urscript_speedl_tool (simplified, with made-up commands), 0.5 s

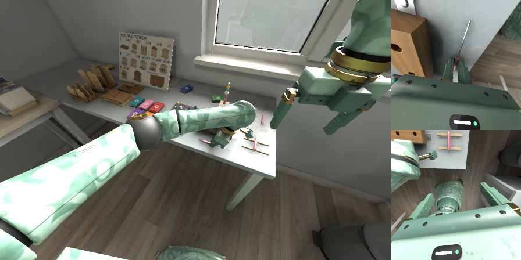R 246 217 208, 0 100 0, 99 0 -14, 110. L 77 461 336, -31 94 15, -39 1 -92, 12. Base. Camera 476, 0 74 67, 100 0 0

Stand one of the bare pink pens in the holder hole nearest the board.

right: speedl(in_tool([0.000, 0.000, 0.000, 0.00, 0.00, 0.00]), a=5)
right: rq_move(0)
left: speedl(in_tool([-0.031, -0.008, -0.070, 0.11, 0.35, -0.25]), a=5)
left: rq_move(237)
set_base([0.000, 0.000, 0.000])
